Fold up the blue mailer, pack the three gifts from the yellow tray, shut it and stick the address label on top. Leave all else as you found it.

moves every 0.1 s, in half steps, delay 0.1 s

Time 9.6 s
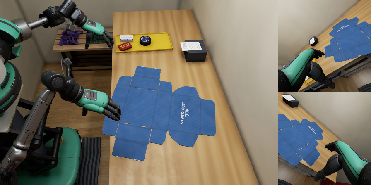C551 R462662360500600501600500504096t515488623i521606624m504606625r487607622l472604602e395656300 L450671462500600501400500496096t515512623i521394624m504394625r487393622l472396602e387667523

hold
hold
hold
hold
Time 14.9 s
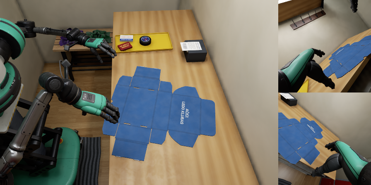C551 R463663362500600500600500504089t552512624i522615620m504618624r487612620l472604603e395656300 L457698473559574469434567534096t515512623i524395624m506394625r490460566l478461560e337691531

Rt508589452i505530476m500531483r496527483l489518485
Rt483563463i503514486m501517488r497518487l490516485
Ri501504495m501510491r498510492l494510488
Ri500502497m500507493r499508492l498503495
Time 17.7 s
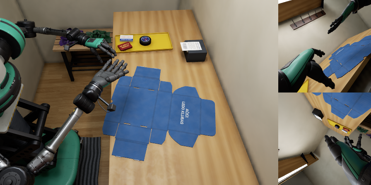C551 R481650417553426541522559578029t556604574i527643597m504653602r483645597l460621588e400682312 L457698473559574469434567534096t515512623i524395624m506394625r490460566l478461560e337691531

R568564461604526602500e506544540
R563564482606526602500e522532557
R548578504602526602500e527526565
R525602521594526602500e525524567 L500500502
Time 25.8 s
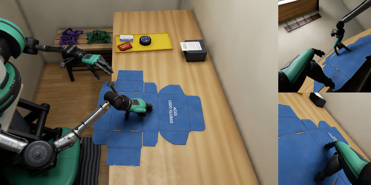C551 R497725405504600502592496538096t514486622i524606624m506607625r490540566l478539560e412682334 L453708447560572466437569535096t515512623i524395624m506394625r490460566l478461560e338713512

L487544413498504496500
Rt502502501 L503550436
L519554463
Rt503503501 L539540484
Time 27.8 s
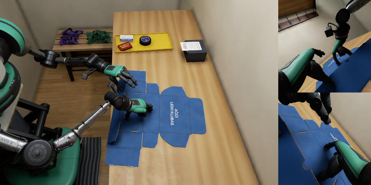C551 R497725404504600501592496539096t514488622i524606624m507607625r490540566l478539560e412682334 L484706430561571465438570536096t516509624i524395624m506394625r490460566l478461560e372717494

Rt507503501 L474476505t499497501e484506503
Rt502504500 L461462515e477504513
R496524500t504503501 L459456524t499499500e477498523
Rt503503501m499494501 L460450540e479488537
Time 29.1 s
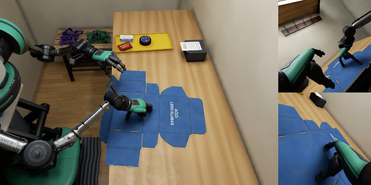C551 R497725405505600501592495539096t512489621i524606624m506607625r490540566l478539560e412682334 L471691441561571465439571536096t515512623i524395624m506394625r490460566l478461560e364715504

Rt507503501
R498524498t505503501m501494501
hold
Rt506503501
Rt506503502m500494501
Rt505504502
Rt506504502
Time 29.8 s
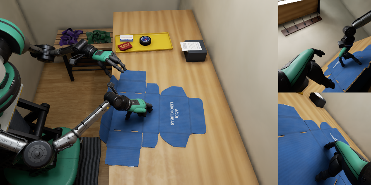C551 R497725404505600501592495539096t513488621i524606624m506606625r490540566l478539560e412682334 L471691441561571465439571536096t515512623i524395624m506394625r490460566l478461560e365715504

Rt505504501
Rt506504501
Rt504504501
Rt506504501
Rt505504501
hold
Rt505504502
hold
Rm500494502
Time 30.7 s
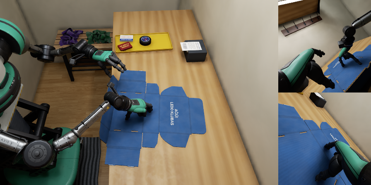C551 R497725405504600501592495539096t513488622i524606624m506606625r490540566l478539560e412682334 L471691441561571465439571536096t515512623i524395624m506394625r490460566l478461560e365715504

Rt502504501
Rt506504501
Rt505504501
Rt506503501
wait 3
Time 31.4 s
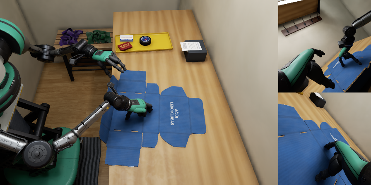C551 R497725404505600501592495539096t513488621i524606624m506606625r490540566l478539560e412682334 L471691441561571465439571536096t515512623i524395624m506394625r490460566l478461560e365715504

Rm500494501
hold
hold
Rt504504501
hold
hold
Rt504504502
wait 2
R494496512500512502500t506504501 L521504535493498514500
R491472530500522502500t504504501 L539506568487492526500
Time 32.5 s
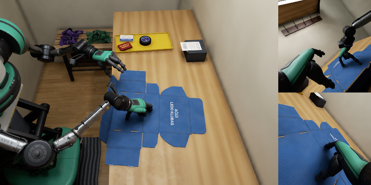C551 R497725405504600501593496538096t512489622i524606624m506606625r490540566l478539560e413682335 L471691441560571464438570535096t515512623i524395624m506394625r490460566l478461560e365714505

R489470566500520500500t505502500m500497500 L549506582485490531500
R484484591500512500500t496498501m500504499 L545508580485490531500
R480500603500506500500t498496501m500505499 L541506576485490531500
R480502603500506500500t497496500m500505499e511492580 L535506565485490531500
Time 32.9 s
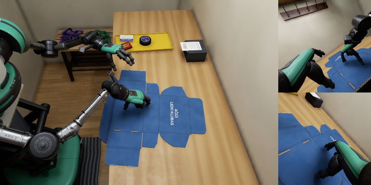C551 R494721419503600501596497526096t516490623i524606624m506603626r490540566l478539560e416681348 L481693458546579460421557523096t515512623i524395624m506394625r490460566l478461560e371708510

R476504597500506500500t500498500e507490576 L532504553485490529500
R473506583 L526504543485488529500
R458510552500498500500 L517502531487488532500
R443510522500494500500 L511502518487490532500
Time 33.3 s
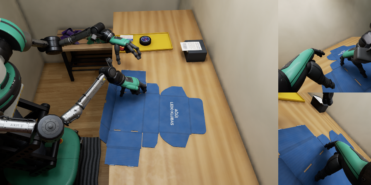C551 R488722439503600501597497523096t515488623i524606624m506606625r490540566l478539560e416680360 L487694468531583453409540511096t515512623i524395624m506394625r490460566l478461560e378703510

R436506505500490500500 L508500510487490530500
R434502503500488500500 L508500506485490529500
R434502503500486500500t501499500 L506502506485490531500
R438502506500486500500e495508472 L506502506485490531500
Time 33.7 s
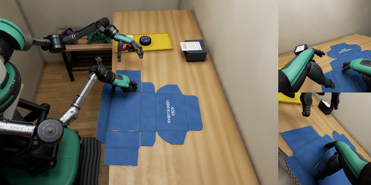C551 R475723440504600501595496531096t514488623i524606624m506606625r490540566l478539560e415685353 L488694471515582446402518501096t515512623i524395624m506394625r490460566l478461560e384699509

R460502502 L506502506487490530500
R488500496 L506502506487490530500
R513498472 L506502508485490531500
R528496449 L506502508485490531500
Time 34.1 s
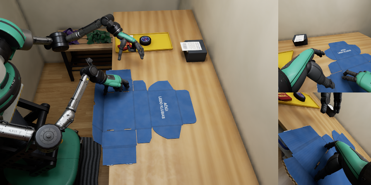C551 R468723440504600501594496535096t515488623i524606624m506606625r490540566l478539560e414685349 L488695472501578437400495492096t515512623i524395624m506394625r490460566l478461560e390695507

R523496431 L506502506485490529500
R509498424 L506500504487492528500
R501500422 L502500502493494518500
R501500426 L500500502498498506500
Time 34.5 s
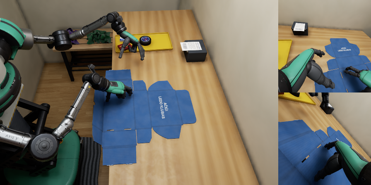C551 R472722425504600501594496535096t515488623i524606624m506606625r490540566l478539560e411685336 L489695473490570429404473488096t515512623i524395624m506394625r490460566l478461560e394691505

R500500454e490492460
Re499492486
hold
R500500502
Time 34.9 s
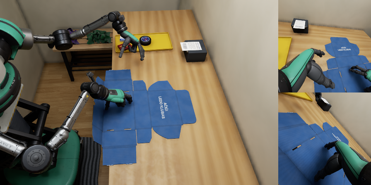C551 R472723417504600501594496535096t515488623i524606624m506606625r490540566l478539560e410685331 L489695473489569429405472487096t515512623i524395624m506394625r490460566l478461560e394691505

hold
hold
L498498498
hold
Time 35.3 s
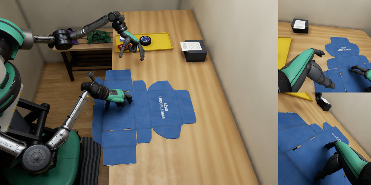C551 R472723417504600501594496535096t515488623i524606624m506606625r490540566l478539560e410685331 L489695473489570429405473487096t515512623i524395624m506394625r490460566l478461560e394691505

L498498500
hold
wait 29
R498510496500506500500 L500502502496496512500
R496520492500512500500 L500504506489492522500
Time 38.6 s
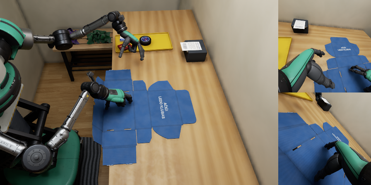C551 R472723417504600501594496535096t515488623i524606624m506606625r490540566l478539560e410685331 L489695473489569429405472487096t515512623i524395624m506394625r490460566l478461560e395691505

R496524488500516500500 L500504508487492526500
R494524488500516498500 L500504508487492526500
R492522492501512486500 L500506506487490526500
R490518494499506472500 L502506506487490526500
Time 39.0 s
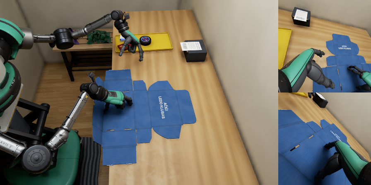C551 R472724416506600501597494525096t514488623i524606624m507608625r490540566l478539560e409687331 L488695475482559421413453485096t515512623i524395624m506394625r490460566l478461560e398687503

R488518494500502462500m499498501 L502504508487492526500
R488518494502500460500t502501500 L502504506489492524500
R490518494502500460500 L502504502493494516500
R492520494502500460500t503500500m499497501e477522481
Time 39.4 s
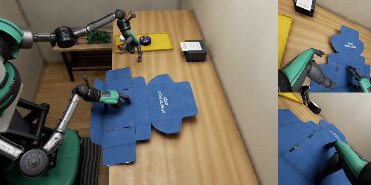C551 R471722416531595502592470523096t514488623i524606624m507608625r490540566l478539560e405690327 L488696476478548415424437484096t515512623i524395624m506394625r490460566l478461560e400684502

R492520494502500460500
R494520494501500462500m499497501 L506504496
R498522494501502476500 L517526469
Rt503500500m499496501 L526542437
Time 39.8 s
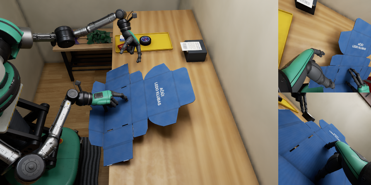C551 R469720416554584504581447523096t514488623i524606624m506608625r490540566l478539560e402693324 L488696475478548415424437484096t515512623i524395624m506394625r490460566l478461560e401685500

Rt504500500 L517532417
Rt504499500m499495501 L495504412
L473472425
Rt505499499 L458446440
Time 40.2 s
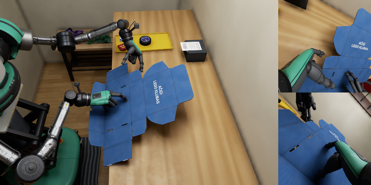C551 R469720416555584503581446523096t514488623i524606624m506607625r490540566l478539560e402693324 L489700458478548415424436484096t515512623i524395624m506394625r490460566l478461560e400691495

Rt505498499 L454440438
Rt505497498m499495501 L461448430
R506526494500500498500t505496498 L478470451498502502500
L499494482
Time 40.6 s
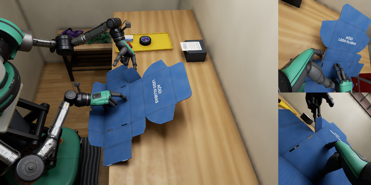C551 R469721416555583503581446523096t515487621i524606624m505605625r490540566l478539560e402693324 L479689445478548415424437483096t515512623i524392623m506394625r490460566l478461560e399693494

R508524496m501498500 L522530505i500504501
Rt502497499 L540558510
Rt502497500m501500500 L548568498i500502501
L547560482i500501501
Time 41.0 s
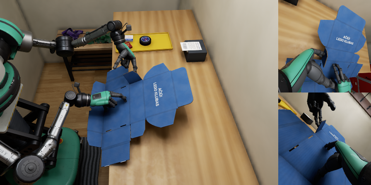C551 R469721415555583503581446523096t516485620i524606624m505604625r490540566l478539560e402693324 L484696445477547415425436485096t515512623i523396624m506394625r490460566l478461560e400693492

Rt502498500m501501501 L537540467
Rt502499499m502502500 L525520463500500496500i501500500
R510526496498500506500 L509510476503498484500i500498499
R512526496498500512500m502503500 L498510492503498470500
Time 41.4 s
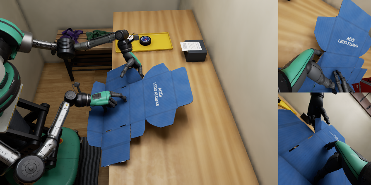C551 R469721415555584503581446523096t516485621i524606624m506604625r490540566l478539560e402693324 L490703439478548415423438485096t515512623i524395625m506394625r490460566l478461560e401694488

R512526498499500516500 L492510500501500462500i500499500
R512528498499500520500t500499500 L492512500502500460500
R512530496497500526500m501503501 L494518500502500460500i501502501r500499501
R514530497497500532500m501504501e514486509 L494524498502500460500
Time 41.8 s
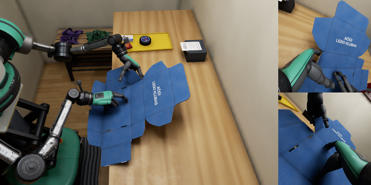C551 R470722415543590503588457523096t516486621i524606624m506605625r490540566l478539560e404691326 L489706438493554416409461483096t515512623i522390623m506394625r490460566l478461560e392704491

R514532497499500534500e516484511 L492528498502500460500i502506502
R512532496499500534500m502504500 L492532498504500460500i502507503
R510532496497498532500 L490532498504500460500i503507503r500501500
R508532498497498530500t500499499m502505500 L488532498502498460500i503506502
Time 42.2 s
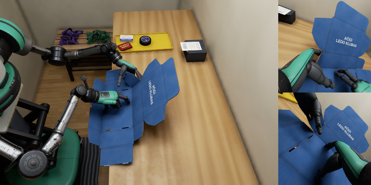C551 R471723415523597502595478523096t516486621i524606624m506605626r490540566l478539560e407688328 L487712438508555417402489483096t515512623i523391623m506394625r490459567l478461560e380713493

R504530498499500524500 L484530497502500460500i503507502
R502528496499500520500 L484528495503500462500i502506502
R500526496497498514500 L484528493503502464500
R500522496500500510500t501501501m500501500 L486528491503502468500
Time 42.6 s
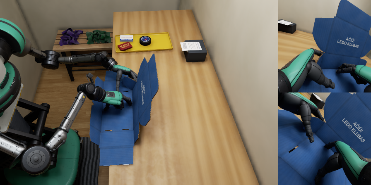C551 R472725416507600501597493523096t514483619i524606624m508608625r490540566l478539560e409686331 L485717439524552418403517482096t515512623i524397625m506394625r490460567l478461560e370719493

R498522496500500506500 L488532492503504476500i501501500
Rm499500500 L492538488505506482500
L494540488505506486500i500501500r500500499
Rm499499501 L493546484504506490500
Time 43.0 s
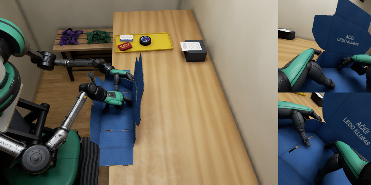C551 R472725416505600501597495523096t514484619i524606624m507609625r490540566l478539560e409686331 L483721438531548418407534485096t522511623i525396625m506394625r490460567l478461560e366720494

R500522496m499498501 L495542484504504494500
Lt487505499
Rm499497501 Lt482507498i501500500
Rt502500501m499496502 Lt479508498r500500501l501500500
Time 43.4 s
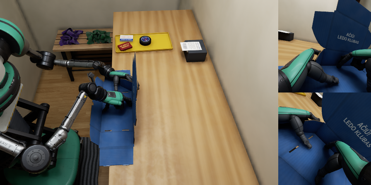C551 R471725416505600501597495524096t514484619i524606624m507609624r490540566l478539560e409686331 L483723438532547418408537486096t532507624i524396625m506394625r490460566l478461560e365720494

Lt477509497i500499500
Rm499496502 Lt474509496
Rm500495501 Lt472510495r499499500
Rt503501500 Lt469509495l500500499
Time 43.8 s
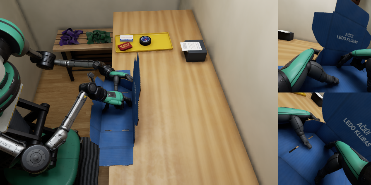C551 R471725416505600501597495524096t514483620i524606624m506609625r490540566l478539560e409686331 L483723438531547417408536486096t532507624i523393624m506394625r490460566l479461560e366720494

Rm499494501 Lt466508494
Rm499494502 Lt467509494
R500512490500502504500t501508504i500494501m499492501 Lt469510494i502502501
R499482470500508504500t501509505 L498532488506502502500t470510494
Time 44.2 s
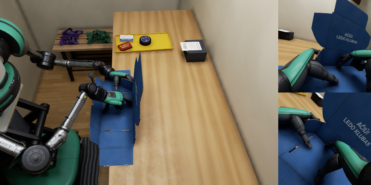C551 R472725415505600501597495524096t515484619i524606624m507609625r490540566l478539560e409686331 L483723437531547417408536486096t531507624i523393624m506394625r489459566l479461559e366720494

R500456452506512504500t500509505m499493501 L498534488506502506500t471511493i502503501r501500500
R504454446518512505500t499506502i500498500m500499500 Lt472511493
R504472446526510507500t499519503i500491502m500493500r500501498l500500498 Lt474511493
R506488448532508507500t499500500i500500501m500500499r500501500l501500500e462498436 Lt475512493i502504501
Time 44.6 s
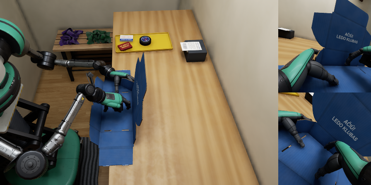C551 R471718406502600509599496516092t516494625i524599625m506601626r490540566l478539560e405685321 L483723437530549418407532485096t530509623i524393624m506394625r490459566l479461559e366720494

R506494448534508505500t500496499i500502500m500500499 L494534490e498498504
R508494448536508505500t500490498m500503500r500500501 Lt476513493r500501501
R508496448536508507500 Lt477513493i501503501l499500501
R506496448536508507500 Lt479514493r499501501
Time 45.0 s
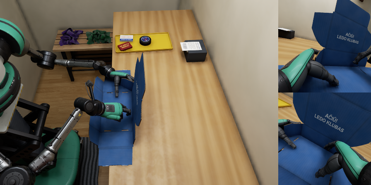C551 R472715396500594534600497509091t515493625i524600626m506601625r490541566l479539560e395685309 L484723437531548418407532484096t530510623i524395624m506394625r491460566l480461559e366719495

R506496448536508505500 Lt480515493r499500500
R506498448536508505500 Lt481515493l499499501
R508498446534508507500 Lt482516492
R508498440530506505500 Lt482516492i500501500
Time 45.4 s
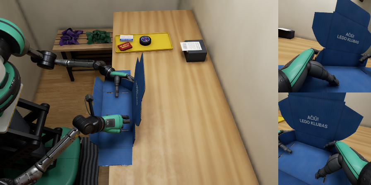C551 R473714386498582557600500503092t515493625i524600626m506601625r490540566l479539560e385684299 L484723437530548418407532485096t531511623i525395625m506394625r490460566l479461559e366719495

R509500434524504503500 Lt483517492i499501500
R509504422518504503500 Lt484515493
R509506414510502502500 Lt484515493
R510508406504502502500 Li500499500r500499500l499500502
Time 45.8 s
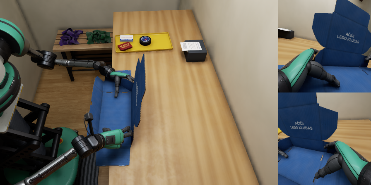C551 R474713371499572570600502499092t515493625i524600626m506601625r490540566l479539560e376681293 L483724437530549418407533485096t533514621i524396625m506394625r490460566l479461559e366719495

R518510411 Lt485514494
R541512434 Lt484513494
R559514470 Lt483512495i501500500r500500499
R559514518 Lt481512495l499501501
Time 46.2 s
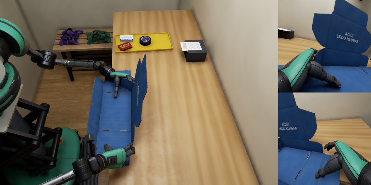C551 R480715355499571570600503499092t515493625i524600626m506601625r490540566l479539560e378682294 L483724437530550418407533486096t534516621i523394624m506394625r490459567l479461560e366719495

R542512554500500500500e545516532 Lt480511496i501500500
R505506568 Lt479510496
R467502567 L494528492502504498500l499500501
R434502551 Lt478508496
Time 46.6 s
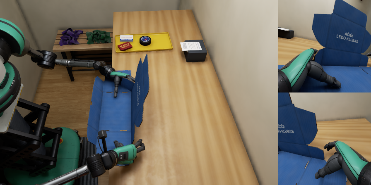C551 R485717366498571571600503499092t515493625i524600626m506601625r490540566l479539560e382684297 L483724437529550418406532486096t534517621i524394624m506394625r490460566l479461560e367719495

R422502545 Lt477508497
R438502562 Lt476507497
R463502573 Lt476506497i501501500
R486502549 Lt475505497
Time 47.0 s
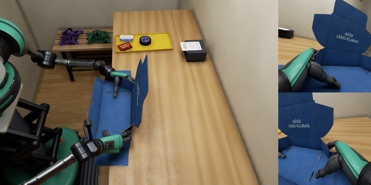C551 R471716377500571571600502498093t515493625i523603625m506601625r490540566l479539560e378683294 L483724437528550418406532487096t533517621i524394624m506394625r490460566l479461560e367719495

R498504508i502496501 Lt475505498
R508502452 Lt475504498
R511502414 Lt474503498
R512502398 Lt473502498
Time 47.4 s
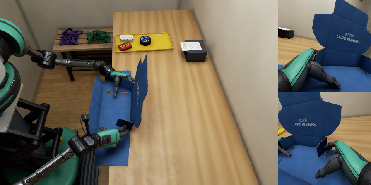C551 R470717374499571570600503499091t515493625i524599626m506601625r490540566l479539560e375680292 L483724437529549418406531486096t533517621i524395624m506394625r490460566l479461560e367719495

R504500402i499501500 Ll499499501
R477494417500500498500 Lt472501498
R452494438500502496500 Lt470500498i501499499r500500501
R435504471498510490500 Lt470499499l499500500
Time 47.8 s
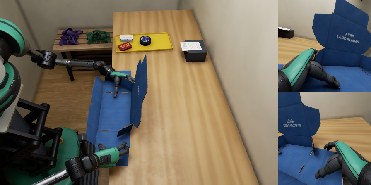C551 R467716355500571571600501499092t515493625i524600626m506601625r490540566l479539560e364670286 L483724437529549418406531485096t532517621i523395624m506394625r490460566l478460560e367719495

R436514501498516488500 Lt470499499i501498499
R459514518500516494500 Lt469498498
R483508523500516500500 Li502497498
R495504526500518502500 Lt469499497l499501500
